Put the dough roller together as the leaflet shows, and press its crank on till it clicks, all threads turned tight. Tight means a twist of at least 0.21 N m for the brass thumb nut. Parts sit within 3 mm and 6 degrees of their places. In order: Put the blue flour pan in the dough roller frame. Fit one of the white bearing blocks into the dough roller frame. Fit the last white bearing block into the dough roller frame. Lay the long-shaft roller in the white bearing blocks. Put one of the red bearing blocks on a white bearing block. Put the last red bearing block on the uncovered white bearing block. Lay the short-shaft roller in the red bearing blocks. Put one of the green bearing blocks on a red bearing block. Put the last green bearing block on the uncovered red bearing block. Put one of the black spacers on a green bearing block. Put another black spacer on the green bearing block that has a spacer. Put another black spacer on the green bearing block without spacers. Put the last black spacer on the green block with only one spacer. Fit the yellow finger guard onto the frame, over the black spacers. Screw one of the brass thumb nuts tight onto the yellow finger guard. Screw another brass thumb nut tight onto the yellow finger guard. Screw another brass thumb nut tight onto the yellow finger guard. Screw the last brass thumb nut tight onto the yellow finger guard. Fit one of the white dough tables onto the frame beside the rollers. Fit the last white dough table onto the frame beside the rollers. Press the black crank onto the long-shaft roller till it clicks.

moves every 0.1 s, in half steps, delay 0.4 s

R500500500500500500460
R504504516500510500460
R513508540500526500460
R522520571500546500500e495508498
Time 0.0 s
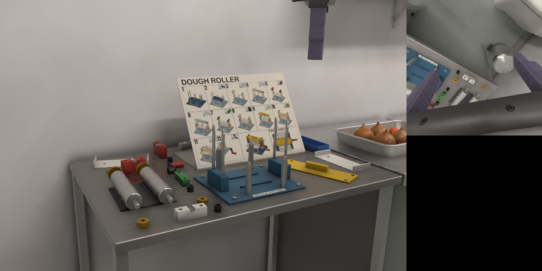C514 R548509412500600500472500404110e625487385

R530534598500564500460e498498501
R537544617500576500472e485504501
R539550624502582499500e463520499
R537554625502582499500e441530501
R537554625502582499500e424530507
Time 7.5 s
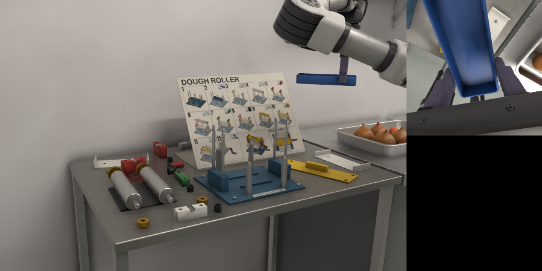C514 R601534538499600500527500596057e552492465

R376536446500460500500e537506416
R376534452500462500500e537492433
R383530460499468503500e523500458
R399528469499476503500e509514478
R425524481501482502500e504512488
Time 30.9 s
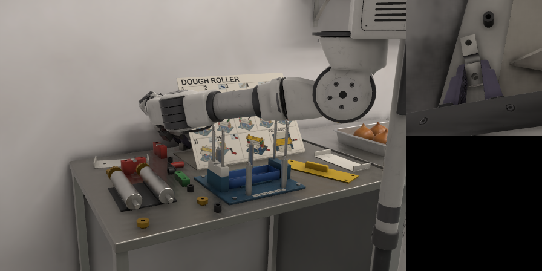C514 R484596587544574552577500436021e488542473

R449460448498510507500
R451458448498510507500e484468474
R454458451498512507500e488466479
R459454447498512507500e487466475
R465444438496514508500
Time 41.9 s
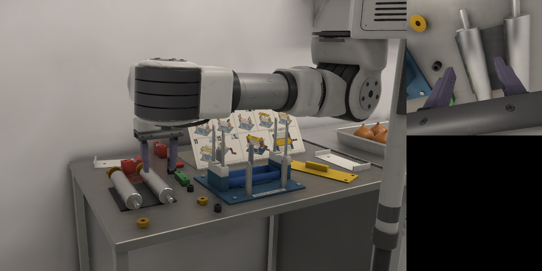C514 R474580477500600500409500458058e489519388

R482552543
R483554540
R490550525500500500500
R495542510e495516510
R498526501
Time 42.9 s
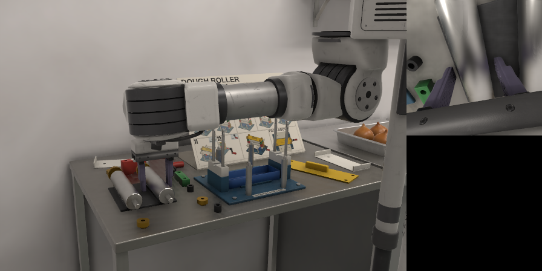C514 R470596486500600500409500458058e484527397

R500500500500500500460
hold
R500500500500500500460
R502500499500500500490
R503496501500500500490
R502470506500504500490
R507438514500510500500
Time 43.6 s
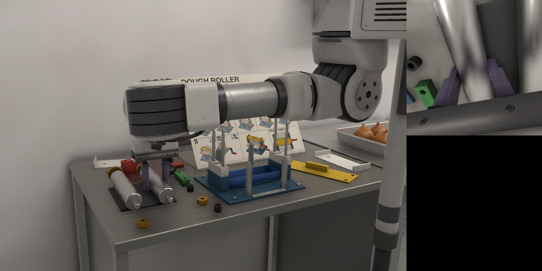C514 R470596486500600500409500458040e484527397

R520410537502524499500
R538394563502542499500e483448551
R557392575501558502500e481446565
R574396573501566502500e485448574
R589404563500574500500e489456568
R600406551502578499500e493460562
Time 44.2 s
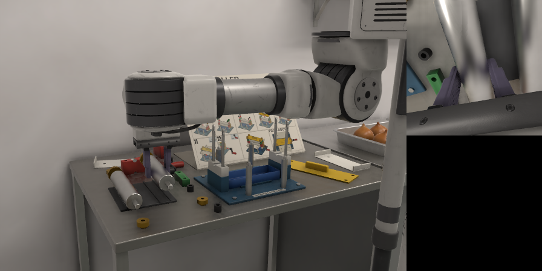C514 R472586489501600500406501466039e483523400

R615416534502580499500e496468559
R624428518500580500500e498470552
R630444499500578500500e500476547
R630462484500574500500e499488543
R616492474499562498500e496506536
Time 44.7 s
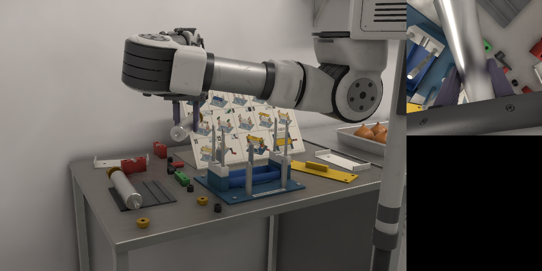C514 R492560506500600500404500527039e479510418

R594518472499548498500e494514525
R558536479499530498500e494520513
R529538487499514498500e496520506
R509524495e497514499
Re499504496
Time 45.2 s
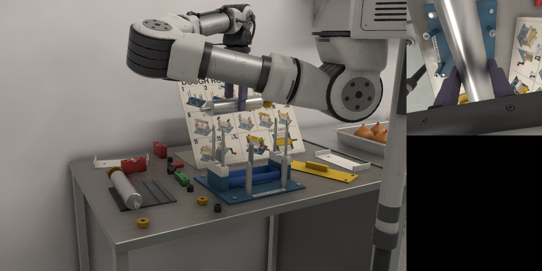C514 R524548506499600499442500582039e479506430

R500496500
hold
R500500500
R500516500
R500536500
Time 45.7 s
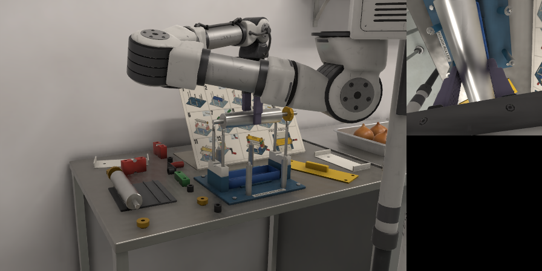C514 R533556503500600499454501589039e478509433

R500562500
R500578500e494540496
R499580498e496538495
R501570497e497532497
R502550499e500522500
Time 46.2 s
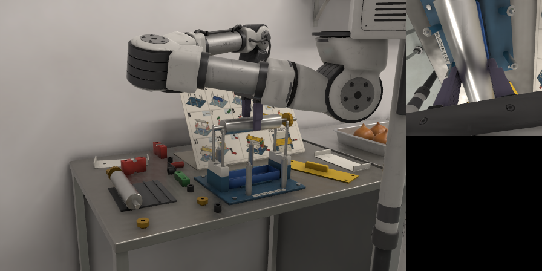C514 R533562503500600499454501589039e478512433

R500530500
R500520500
R500518500
R501512497
hold
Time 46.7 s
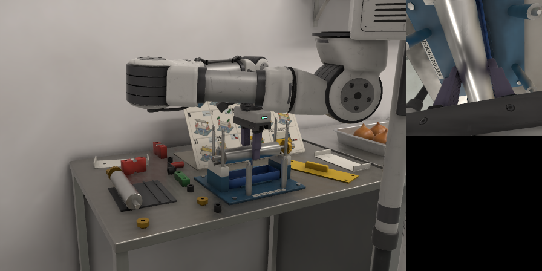C514 R533581503500600499454501589039e477521432

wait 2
R500504500500500500540
R500504500500500500540
R500504500500500500540
R500504500500500500540
R500502500500500500540
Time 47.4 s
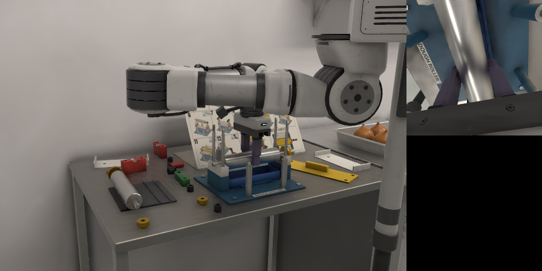C514 R533584502500600499454501589039e477523432

R500500500500500500534
hold
hold
R500482500
R500452500
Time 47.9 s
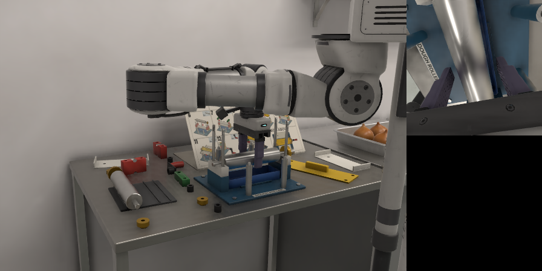C514 R533585503500600499454501589071e477524432

R492434503500496500500
R477438506500486500500
R447454513500470500500e504470477
R411472524500450500500
R384488532500434500500
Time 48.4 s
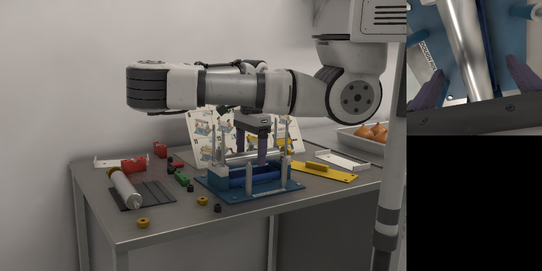C514 R533580502500600499454501589091e477522432

R372500534500426500500e502496476
R366510535500424500500e501496487
R366514535501422502500
R366520535501422502500
R366524536501424502500e498510522
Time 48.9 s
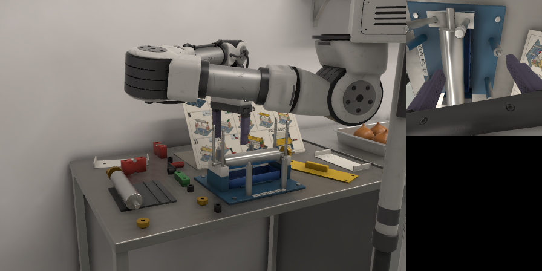C514 R516569507500600500427501568091e478516426

R369528538501426502500e497508533
R371528537501426502500e498506541
R382528533501432502500
R399528527501442502500
R425526521501456502500
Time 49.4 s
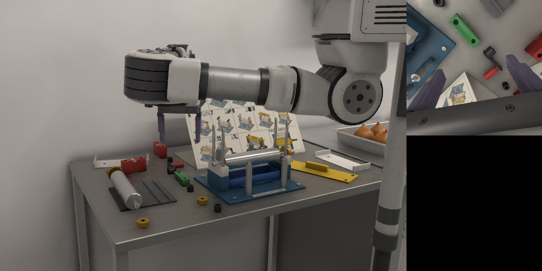C514 R481573516501600500400501506091e477518426

R448524515499470503500
R470516511499482503500
R487508505
hold
hold
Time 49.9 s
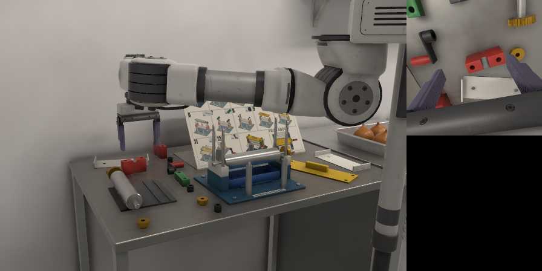C514 R452580523501600500413501452091e477521437

hold
hold
hold
R501498502
hold
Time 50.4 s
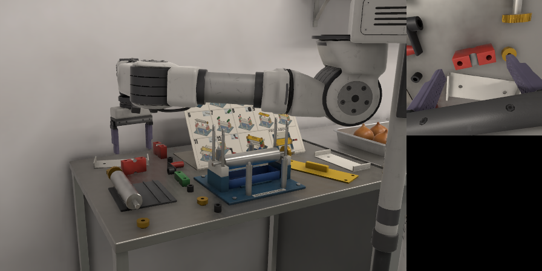C514 R448583525500600499417500445091e477523440

R500498500
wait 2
R500526500e500504500
R500550500
R501556502
R500544500
R500526500
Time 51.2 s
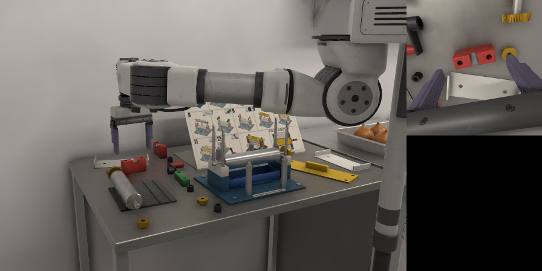C514 R448582525500600500417500445091e477522440

hold
hold
hold
R500500500500502500460
R500500500500502500460
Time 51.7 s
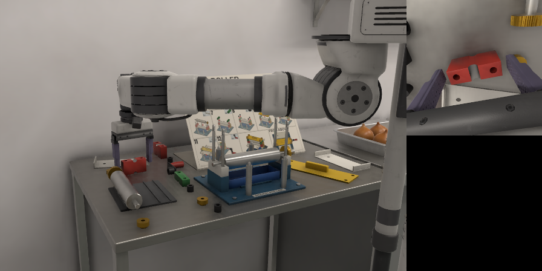C514 R449593525500600499417500445091e477527440

R500500500500500500460
hold
R500500500500500500460
R500500500500500500490
R502480499500500500490
R504448499500502500490
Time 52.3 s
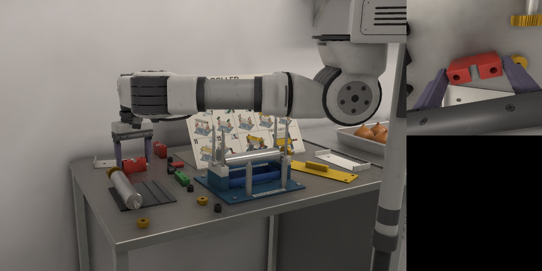C514 R449593525500600499416500445073e477527440

R518414491500514500500e500452483
R541392478500532500500e501438468
R563388464500548500500e503440450
R581396455499562498500e505450445
R594406448499574498500e508458440
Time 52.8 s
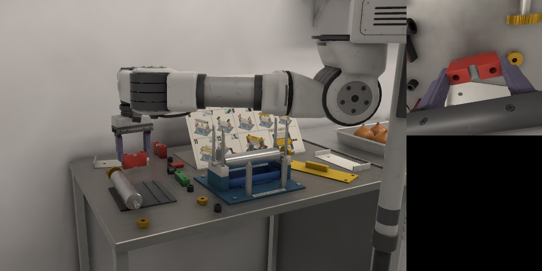C514 R449586524500600500415500447071e477525440

R603416443499580498500e509468439
R608426439499584498500e511474443
R611434438497588499500e512476446
R611442438497588499500e519456448
R614452439499588498500e519464453
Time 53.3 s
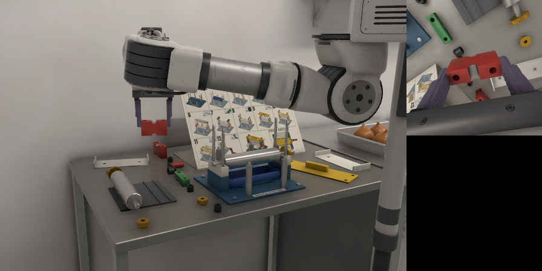C514 R469560514499600500400499496071e478511427

R607468443499582498500e511488462
R590488450499572498500e512490468
R565506463499554498500e513484472
R543520478499534498500e506496483
R524522489499518498500e500508494
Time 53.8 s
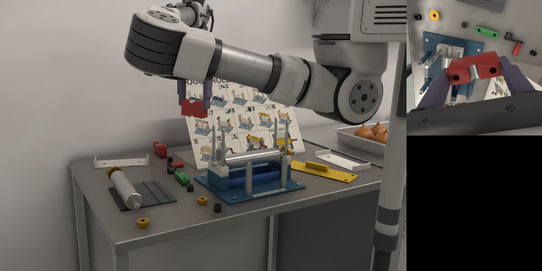C514 R498544498499600500426499567071e482502412

hold
hold
R500500500
hold
R500504500
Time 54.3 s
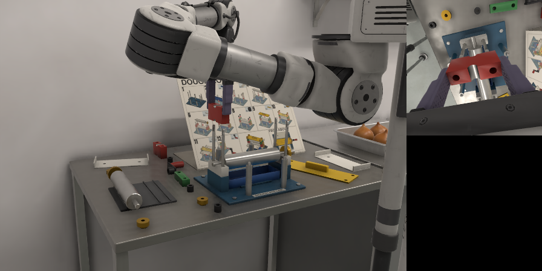C514 R510547491500600499454500589071e484501407

R500512500
R499518498
R499518498
R500518500
R501518502
R500520500
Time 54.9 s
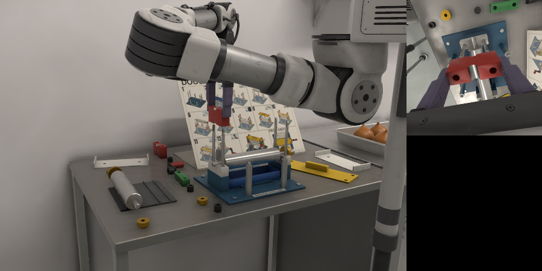C514 R510549491500600499454500589071e484502407

R500522500
R500518500
hold
hold
hold
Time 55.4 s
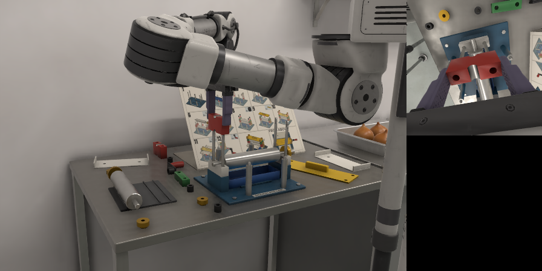C514 R510554491500600499454500589071e483505406

R500526500e499508496
R500556500e496520495
R500574500e494534500
R500572500e493536498
R500560500e495528498
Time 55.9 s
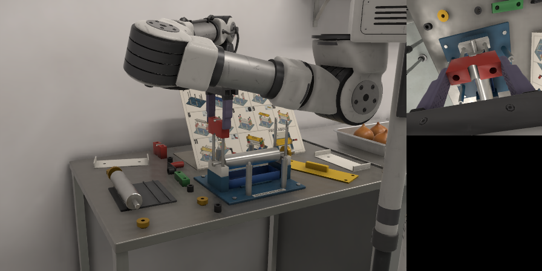C514 R510556491500600500454500589071e483506406

R500542500
R500522500
hold
hold
hold
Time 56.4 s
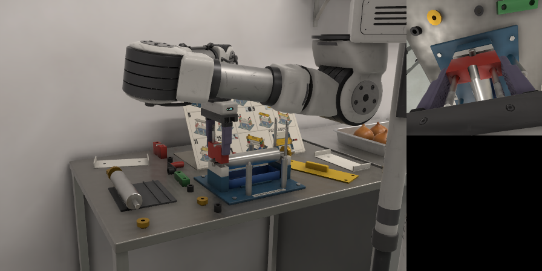C514 R510573491500600500454500589071e482514406

R500500500500500500519
hold
hold
hold
hold
hold
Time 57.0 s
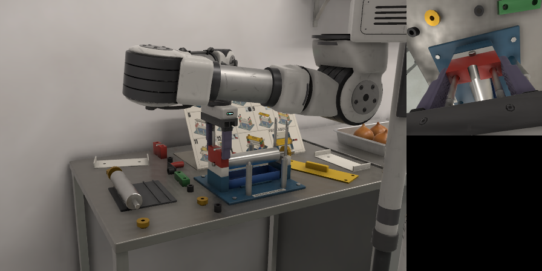C514 R510575491500600500454500589071e481515406

R500492500
R503470501
R493456498
R470460488
R439476484e513494465
R404492493e510504469
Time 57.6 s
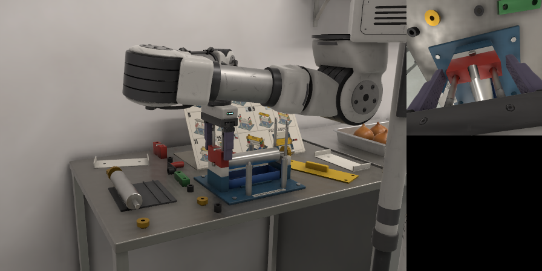C514 R510574491500600500454500589090e481515406

R381506514500498500500e500512494
R380516544e486514533
R392522572e476514568
R410526597e473516593
R426526612e475516612
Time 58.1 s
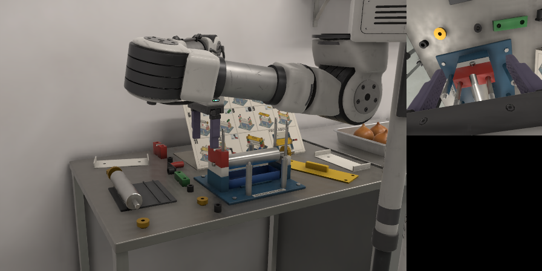C514 R499566489500600500454500589090e484512401

R443526623501498502500e482514624
R456524629e491510631
R466524634e501510636
R476522637e511516641
R483522638e524518640
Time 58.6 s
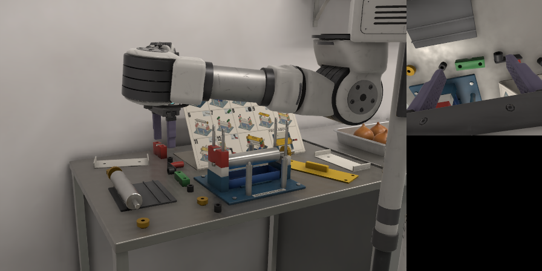C514 R472572508501600499454501589090e478517419

R490522634e536514643
R496520623e545512633
R502518604e547512611
R506514574e539508584
R505512547
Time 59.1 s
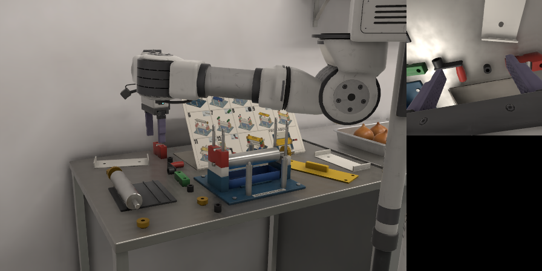C514 R463578542501600499453501588090e480520454

R503506525
hold
hold
R502500499500498500500
hold
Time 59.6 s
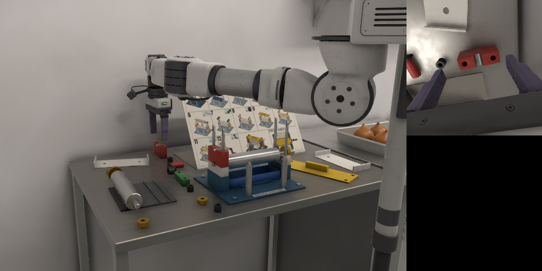C514 R463582565500600499453501588090e490523479

hold
R500524500e499508503
R501548502e501516502
R501558502
R500548500
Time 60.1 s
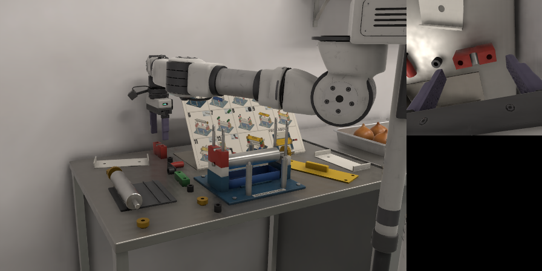C514 R463582566500600500452500588090e490523480

R500524500
hold
R500500500
hold
R499500498500500500460
